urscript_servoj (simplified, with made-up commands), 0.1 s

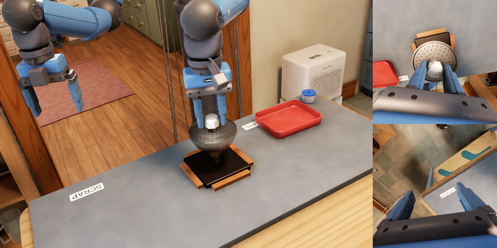R joints 19 24 90 0 -114 -19, 541 -372 194, 0 0 -100, 0 100 0, 94. L joints -23 40 55 0 -95 -154, 612 -16 152, 0 0 -100, 4 -100 0, 39. Torso joints 815. Base. Camera 1269 -39 561, -85 -4 -53, 3 99 -13
right: servoj([0.3269, 0.4180, 1.5680, -0.0003, -1.9866, -0.3271])
right: rq_move(0)
left: servoj([-0.4100, 0.6955, 0.9630, 0.0010, -1.6587, -2.6907])
left: rq_move(150)
set_torso([0.815])
set_base([0.000, 0.000, 0.0000])

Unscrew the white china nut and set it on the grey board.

left: servoj([-0.4090, 0.6960, 0.9611, 0.0009, -1.6570, -2.8886])
left: rq_move(191)
set_base([0.000, 0.000, 0.0001])
